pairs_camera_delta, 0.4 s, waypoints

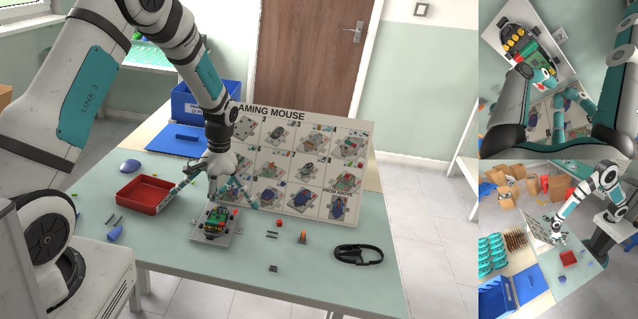R -62 99 1018, -7 86 50, 20 -48 86, 19, tips 0 -18 133, 112 -37 129, 10 14 133, -10 14 133, -113 -37 129. Base. Camera 659, 7 -86 -50

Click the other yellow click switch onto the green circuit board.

position x=-18 y=-15 z=+9 rotation rx=-0.4 ry=+3.9 rz=+2.3 grip=+2 thumb thumb_x=+0 thumb_y=+0 thumb_z=+0 index index_x=+0 index_y=+1 index_z=+0 middle middle_x=+1 middle_y=+1 middle_z=+0 ring ring_x=-1 ring_y=+1 ring_z=+0 little little_x=+0 little_y=+0 little_z=+0 | base forward=+0 left=+0 turn_left=+0.0
